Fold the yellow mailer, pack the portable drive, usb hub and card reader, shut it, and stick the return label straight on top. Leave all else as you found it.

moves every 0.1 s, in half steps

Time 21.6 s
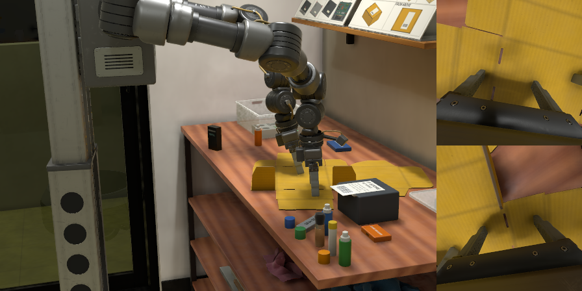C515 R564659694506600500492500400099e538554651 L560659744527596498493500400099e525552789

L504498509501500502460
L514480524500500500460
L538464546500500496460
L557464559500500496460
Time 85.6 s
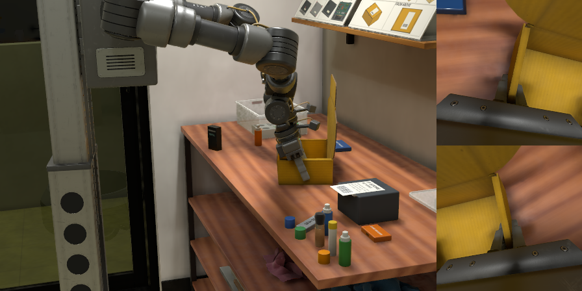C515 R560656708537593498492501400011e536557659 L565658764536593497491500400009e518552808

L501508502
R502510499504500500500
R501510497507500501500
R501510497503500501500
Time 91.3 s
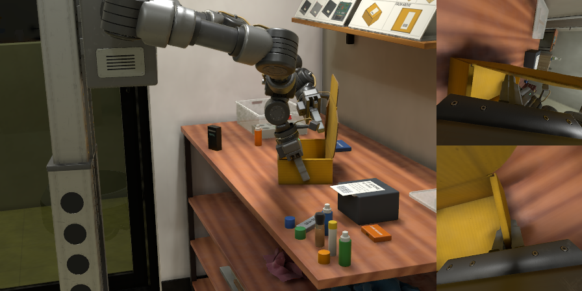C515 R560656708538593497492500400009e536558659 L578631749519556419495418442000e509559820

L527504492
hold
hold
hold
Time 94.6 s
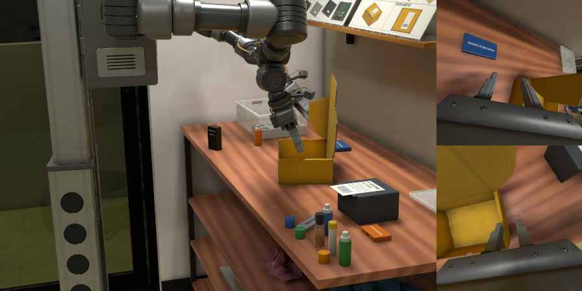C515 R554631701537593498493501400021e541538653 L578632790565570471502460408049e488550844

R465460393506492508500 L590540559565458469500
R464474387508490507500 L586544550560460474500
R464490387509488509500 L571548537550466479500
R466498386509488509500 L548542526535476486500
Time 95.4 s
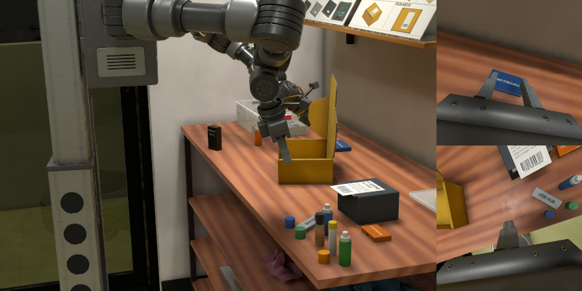C515 R541628655526596514508512401000e532534594 L595642802578559521526500403049e502563826

R473504411504494505500
R482500440
R491500471
hold
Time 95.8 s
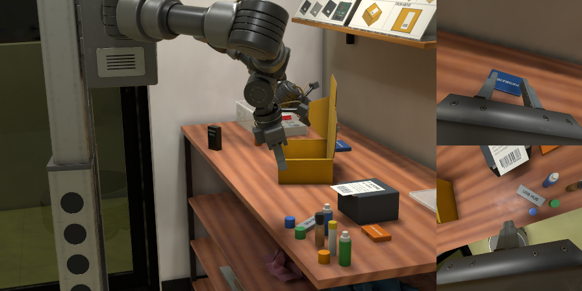C515 R537628644525596516509514401000e520535577 L595642801578559521526500403049e502563826

hold
hold
hold
R499500498
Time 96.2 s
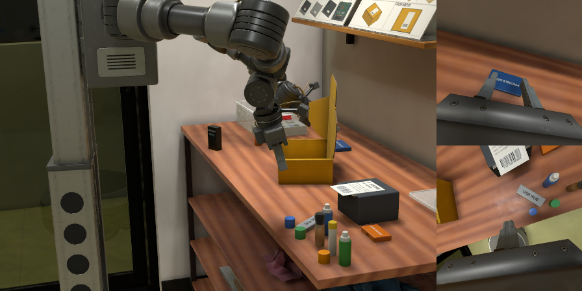C515 R537628644524596516509514401000e521535577 L595642801578559521526500403049e502563826

L501498497
R497498499500498500500 L501498497
L499498498
hold
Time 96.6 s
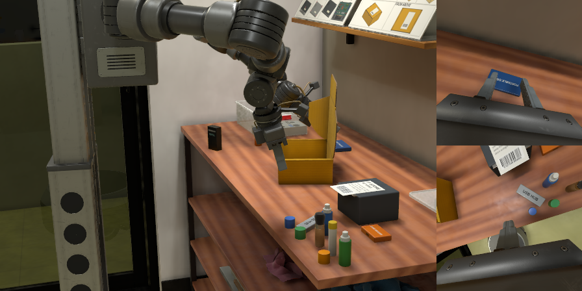C515 R537628644524596516510514401000e520535577 L595642801578559520526500403049e502563826

hold
R500500500 L503500501
L518508505
L536520510502500499500
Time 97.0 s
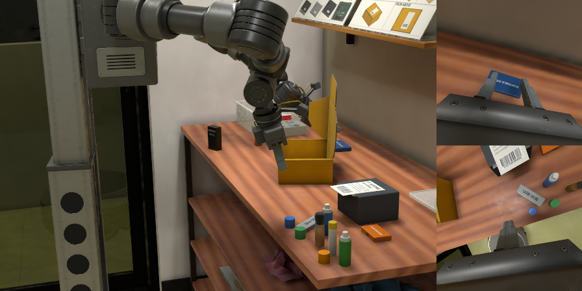C515 R537628644524596516510514401000e520535577 L598643802578559520526500403049e503563825

L554532516
L567542519
L567544519
L556548515
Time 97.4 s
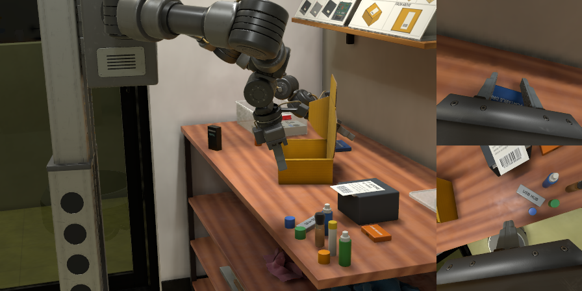C515 R537628644524596516510514401000e520535577 L610652806578559521526500403049e508570813

L533538509
L507528501
L471514498
L438506496
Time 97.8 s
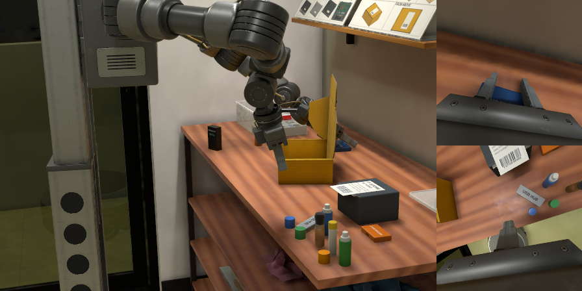C515 R537628644524596516510514401000e520535577 L610656806578559521526500403049e509575806

L420500498
L418500495e466482569
L420502494e469484557
L421502493500500500500e470488549
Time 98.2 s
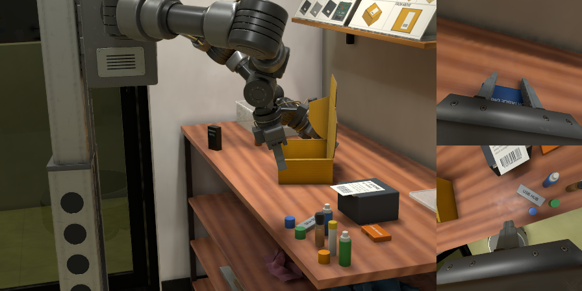C515 R537628644524596516510514401000e520535577 L593656804578558521526500403049e502571820

L420502494
R500500500 L420504496
L420504496
L422504495
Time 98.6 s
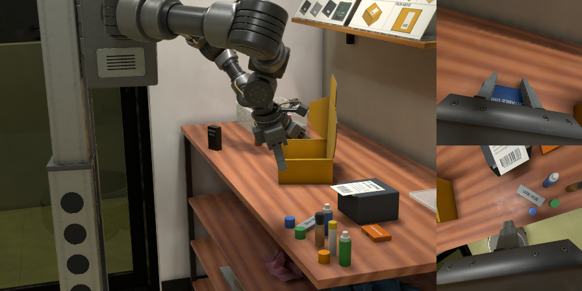C515 R537628644524596516510514401000e520535577 L577656803579558521526500403049e496570829

L433504494
L449502495
L475492499
L496478502
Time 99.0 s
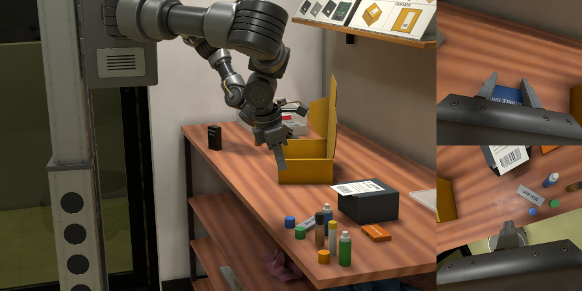C515 R537628644524596516510514401000e520535577 L569655803578558521526501403049e492569833

L505454502
L503442501
L500454500
Le503484505
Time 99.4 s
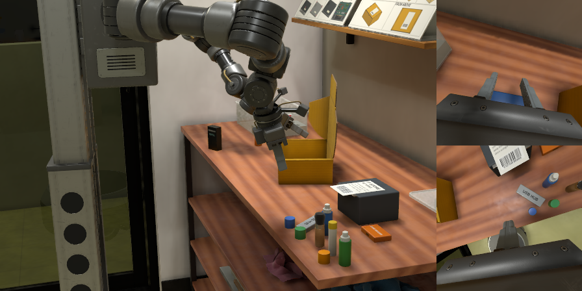C515 R537628644524596516510514401000e520535577 L569646803578559521526500403049e490563837

hold
hold
hold
hold
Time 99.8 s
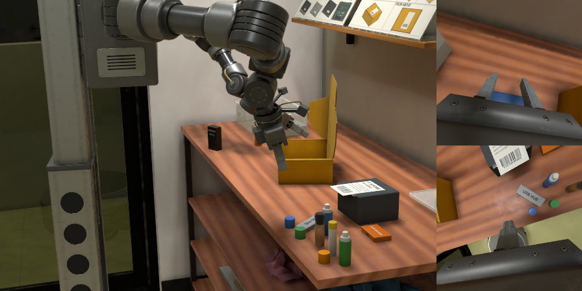C515 R537628644524596516510514401000e520535577 L569646803578559521526500403049e491563837

hold
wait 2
L501502502
hold
hold
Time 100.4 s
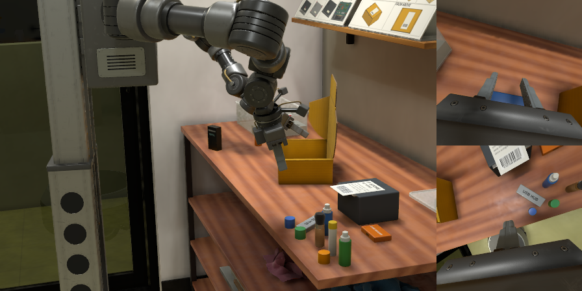C515 R537628644524596516510514401000e520535577 L569646803578559521526500403049e491563837

hold
L493492499505512511539
L486484498513526523500
L480478496518542533500
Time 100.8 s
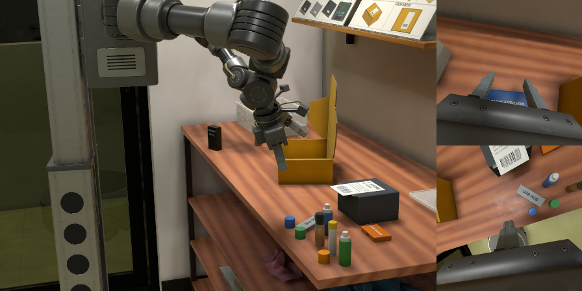C515 R537628644524596516510514401000e520535577 L568644802574565516514508401069e490559839

L478480495521554539500
L478482495522562543500
L478484495520566542500
L480488494516568539500e516440501
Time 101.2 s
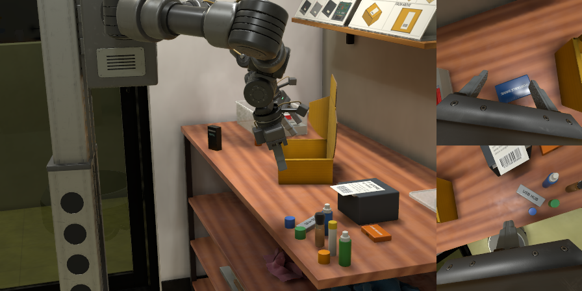C515 R537628644524596516510514401000e520535577 L563641801556583497467519408088e491547843

L480490496513572536500e520444495
L484492494508572531500e526456485
L484492494504574527500
L486496493500574524500
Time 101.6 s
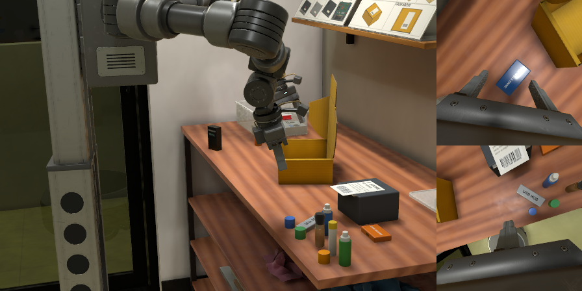C515 R537628644524596516510514401000e520535577 L560639800531593479423512438088e495538841

L487498495497572521500
L489500496493564519500e533500471
L492502497493548512500e526508476
L495504498494526507500
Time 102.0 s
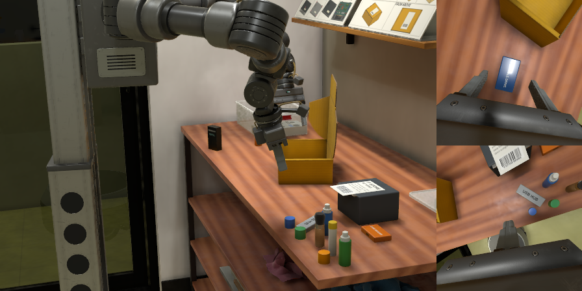C515 R537628644524596516510514401000e520535577 L558640799510594467404501474088e501537836

hold
hold
hold
L500516500
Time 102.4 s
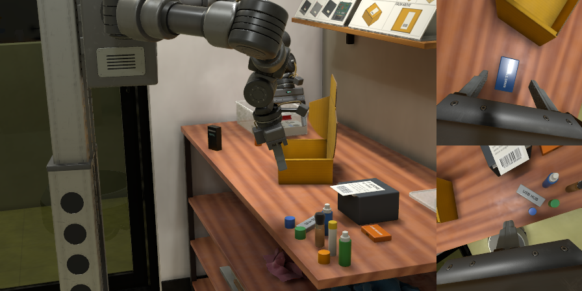C515 R537628644524596516510514401000e520535577 L558640799509594466403500475088e502537835

L501536502
L501554502
L503562501
L501560502
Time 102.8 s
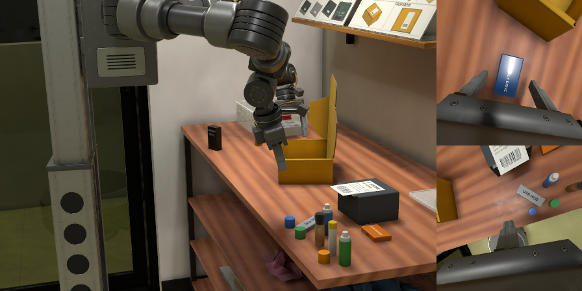C515 R537628644524596516510514401000e520535577 L558651800509594466403500475088e504543832

L500550500
L500538500
L500526500
L500514500
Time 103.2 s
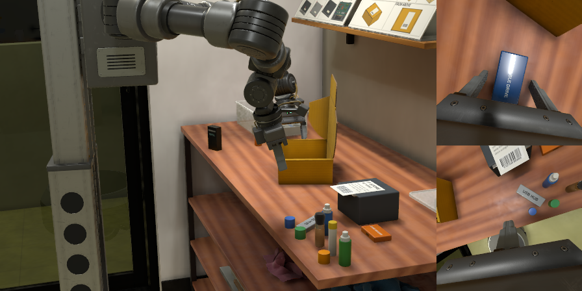C515 R537628644524596516510514401000e520535577 L558658800509594466403500475088e505550829

hold
hold
L498500501500500500461
hold
hold
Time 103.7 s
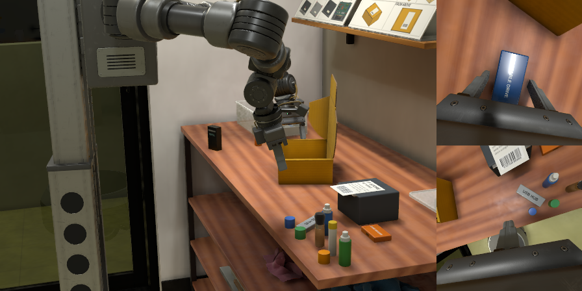C515 R537628644524596516510514401000e520535577 L558659800509594466403500475074e505550829

hold
hold
hold
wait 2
L500476500500500500490
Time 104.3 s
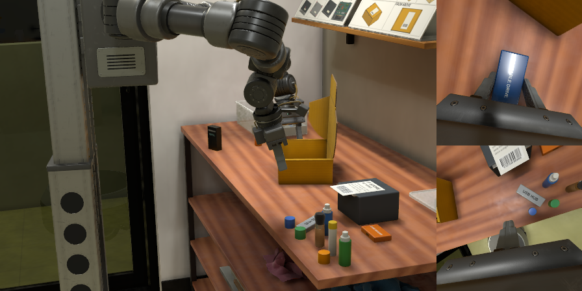C515 R537628644524596516510514401000e520535577 L558659800509594466403500475056e505550829

L498448496500498500500
L485416478504480503500
L468402455504460505500
L456408430506446504500
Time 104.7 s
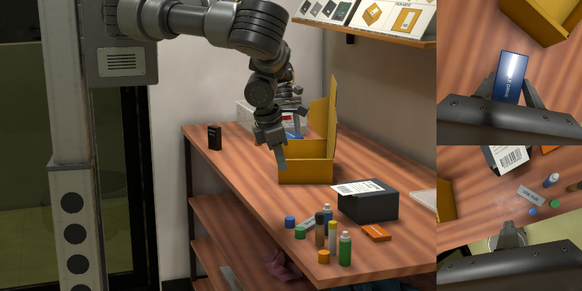C515 R537628644524596516510514401000e520535577 L555644796512595470408499462056e500540835

L453426410504438505500
L456448393504436505500e519480484
L464464382502434504500e546490456
L477478376502430499500e570500423
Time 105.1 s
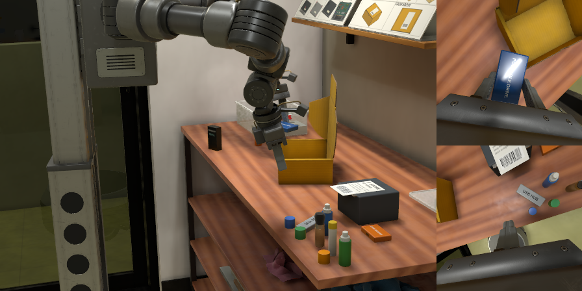C515 R537628644524596516510514401000e520535577 L546632775521596480434500425056e503536834

L493492377501428497500e584510396
L526508388497426495500e584520378
L559518410497430493500
L574524447497448493500
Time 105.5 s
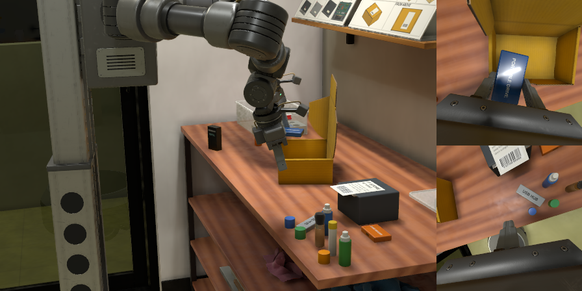C515 R537628644524596516510514401000e520535577 L551633753531595493478500402056e519539811

L568520481497470495500
L543512502
L516504506499496498500
hold
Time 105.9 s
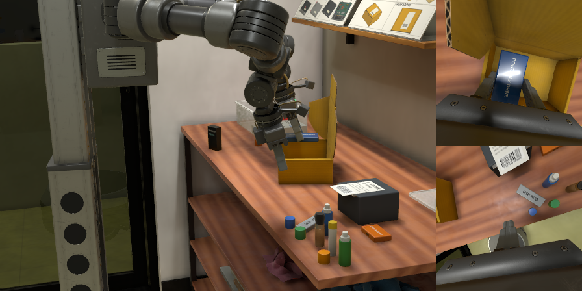C515 R537628644524596516510514401000e520535577 L561636750534594497491500400056e522542805

hold
L507518497
L514540498
L513566498
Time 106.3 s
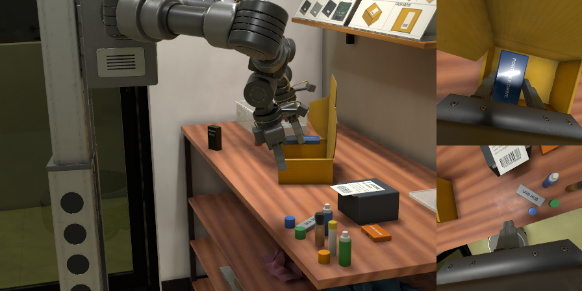C515 R537628644524596516510514401000e520535577 L562640750534594497492500400056e522545804

L509580500
L504574500
L503556501
L500538500e498522487
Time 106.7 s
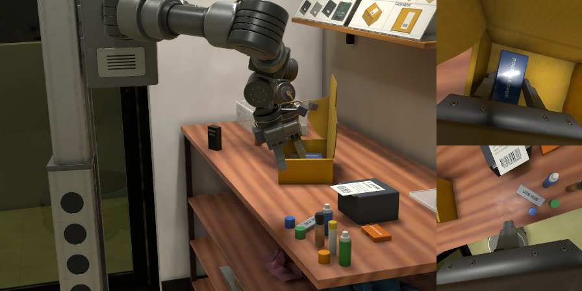C515 R537628644524596516510514401000e520535577 L564654750534594497492500400056e521555801

L500528500500500500510
L499516498500500500508
hold
hold
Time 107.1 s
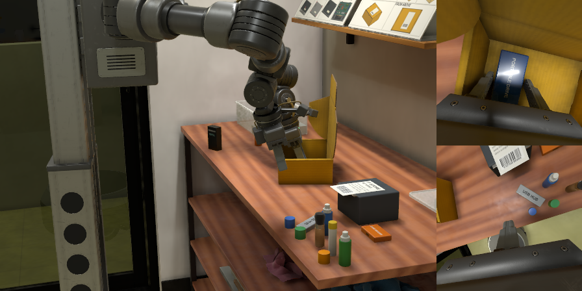C515 R537628644524596516510514401000e520535577 L563658750534594497492500400065e520557799

hold
hold
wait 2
L501480502
L500458500
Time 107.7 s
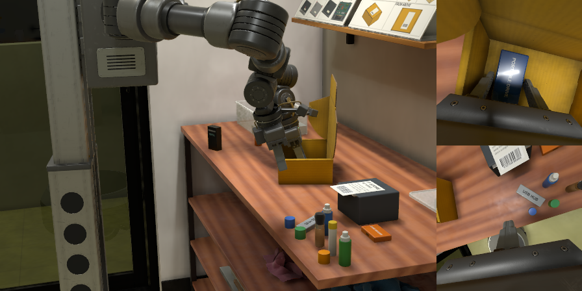C515 R537628644524596516510514401000e520535577 L563657750534594497491500400064e521556800

L498436501
L491424500
L485416501
L474420506501498502500
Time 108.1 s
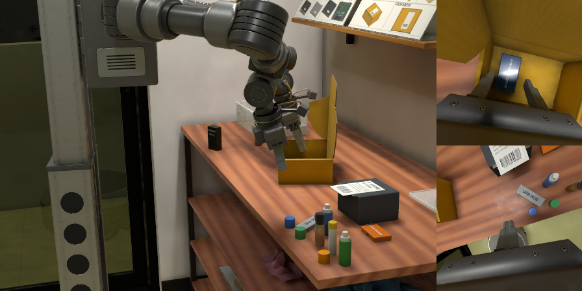C515 R537628644524596516510514401000e520535577 L562642750534594497491500400064e521547803

L448426527497496504500e488446541
L423434548494492505500e473450573
L407454571490488507500e452466591
L403474584488486508500e435484606
